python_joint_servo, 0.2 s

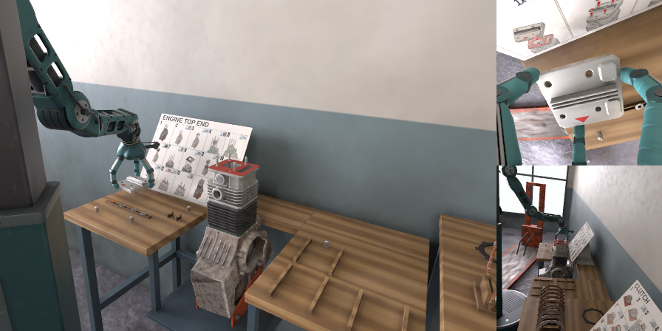R joints 29 25 57 17 -45 154, 528 -221 56, 0 0 -100, -98 18 0, 113, tips 0 -66 153, 58 33 153, -53 31 152. Torso joints 776. Base. Camera -592 -230 485, 89 -33 -32, -34 -94 4
arm.servo_j([0.502, 0.437, 1.002, 0.289, -0.786, 2.679])
arm.gripper.move(0.113)
arm.move_thumb(0.000, -0.066, 0.153)
arm.move_index(0.058, 0.033, 0.153)
arm.move_middle(-0.053, 0.031, 0.152)
torso.move(0.776)
base.move(0.000, 0.000, 0.000)

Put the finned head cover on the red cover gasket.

arm.servo_j([0.502, 0.430, 1.032, 0.282, -0.811, 2.689])
arm.gripper.move(0.098)
arm.move_thumb(0.000, -0.042, 0.152)
arm.move_index(0.027, 0.015, 0.151)
arm.move_middle(-0.022, 0.013, 0.148)
